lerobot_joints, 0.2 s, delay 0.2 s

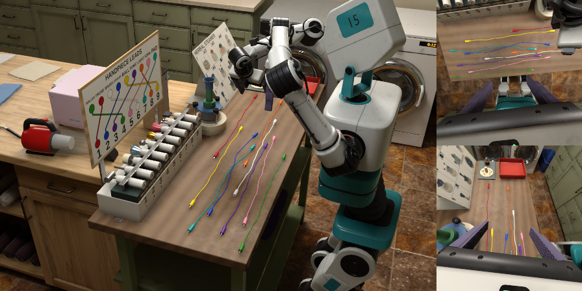R joints 127 9 -123 76 -66 108 -33, 482 -196 202, -7 -57 -82, -99 11 0, 117. L joints 147 15 -104 90 -38 95 -103, 338 33 316, 3 4 -100, 12 -99 -3, 96. Torso joints 360. Base. Camera -130 1475 1119, 35 -76 -55, -91 -42 0
{"right_j1.pos": 127.2, "right_j2.pos": 8.8, "right_j3.pos": -123.2, "right_j4.pos": 76.2, "right_j5.pos": -65.8, "right_j6.pos": 108.1, "right_j7.pos": -32.9, "right_grip.pos": 92, "left_j1.pos": 146.9, "left_j2.pos": 14.7, "left_j3.pos": -103.8, "left_j4.pos": 90.4, "left_j5.pos": -38.0, "left_j6.pos": 95.4, "left_j7.pos": -102.8, "left_grip.pos": 75, "t1.pos": 360.2, "forward.pos": 0.0, "left.pos": 0.0, "turn_left.pos": 0.0}

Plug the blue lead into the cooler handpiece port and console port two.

{"right_j1.pos": 124.2, "right_j2.pos": 8.3, "right_j3.pos": -124.2, "right_j4.pos": 77.6, "right_j5.pos": -66.9, "right_j6.pos": 105.0, "right_j7.pos": -30.3, "right_grip.pos": 37, "left_j1.pos": 147.7, "left_j2.pos": 18.2, "left_j3.pos": -113.9, "left_j4.pos": 95.8, "left_j5.pos": -44.8, "left_j6.pos": 92.0, "left_j7.pos": -93.1, "left_grip.pos": 21, "t1.pos": 360.4, "forward.pos": 0.0, "left.pos": 0.0, "turn_left.pos": 0.0}
